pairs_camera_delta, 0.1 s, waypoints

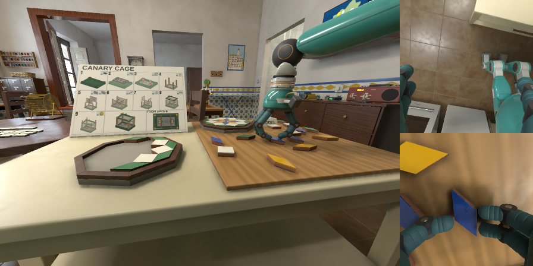R 227 18 442, -2 96 27, -100 0 -5, 27, tips 0 -23 129, 12 21 130, -12 21 130. L -401 -102 -51, 1 96 27, 95 -9 31, 126, tips 0 75 145, 12 -74 147, -12 -74 147. Base. Head -19 16. Camera 156, 0 -96 -27

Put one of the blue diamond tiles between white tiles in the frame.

R: position x=+0 y=-1 z=-1 grip=-10 thumb thumb_x=+0 thumb_y=+5 thumb_z=+0 index index_x=+0 index_y=-4 index_z=+0 middle middle_x=+0 middle_y=-5 middle_z=+0 | L: position x=+0 y=+0 z=+0 rotation rx=+0.1 ry=-0.1 rz=+0.2 | base forward=+0 left=+0 turn_left=+0.0 | head pan=+0.2 tilt=+0.0
